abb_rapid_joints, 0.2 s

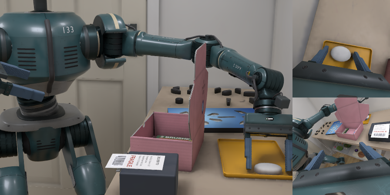R joints 52 34 -24 97 -64 90 -32, 439 -97 216, -19 91 -38, 97 11 -23, 110. L joints 84 51 -92 55 -74 57 -32, 646 406 21, 43 -25 -87, -50 -86 0, 78. Torso joints 284. Base. Camera 1388 -214 411, -90 37 -24, 38 92 0
T_ROB_R: MoveAbsJ [51.8,33.9,-23.7,97.0,-64.0,90.2,-32.2], vmax, fine, tool0;
T_ROB_R: g_MoveTo 110.0;
T_ROB_L: MoveAbsJ [84.3,51.4,-91.6,55.4,-74.0,56.8,-31.9], vmax, fine, tool0;
T_ROB_L: g_MoveTo 78.4;
Set_torso [283.8];
Set_base [0.0,0.0,0.0];

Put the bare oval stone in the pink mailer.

T_ROB_L: g_MoveTo 75.2;
Set_base [0.0,-0.1,0.0];
